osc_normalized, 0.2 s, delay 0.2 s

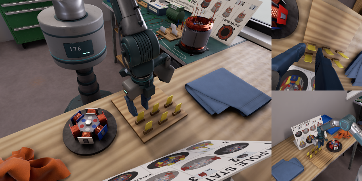R 653 177 898, -4 12 -99, -27 95 13, 35. Camera 994 7 1358, -65 26 -71, 34 94 3

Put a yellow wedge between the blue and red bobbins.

[0.001, 0.007, -0.096, -0.014, -0.003, -0.021, 0.22]
